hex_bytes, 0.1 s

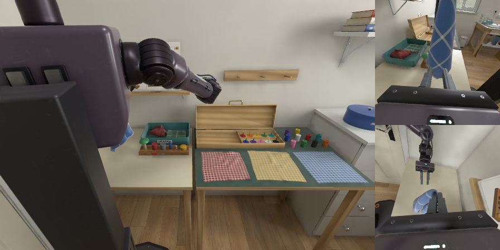R -361 269 819, -71 67 22, -5 -36 93, 2. L -510 475 804, 93 36 10, 10 0 -99, 24. Base. Camera 1482, -1 48 88, 100 2 0

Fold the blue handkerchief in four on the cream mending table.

80980580A7F27F977BFFF800800800800800800C72800800800
